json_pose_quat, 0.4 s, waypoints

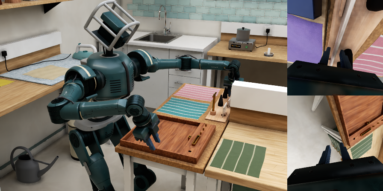R 525 -247 1005, 9 43 -90, -10 90 42, 30. L 432 650 920, -8 27 -96, -97 -26 1, 31. Base. Camera 1212 -1123 1642, -60 71 -36, 76 65 0
{"right": {"position": [0.525, -0.247, 1.005], "rotation": [0.053, -0.038, 0.974, 0.218], "gripper": 0.030}, "left": {"position": [0.432, 0.650, 0.920], "rotation": [0.085, -0.784, 0.604, 0.115], "gripper": 0.031}, "base": [0.000, 0.000, 0.000]}

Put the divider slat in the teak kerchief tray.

{"right": {"rotation": [0.053, -0.038, 0.974, 0.217]}, "left": {"position": [0.432, 0.650, 0.916], "rotation": [0.085, -0.782, 0.606, 0.113]}}
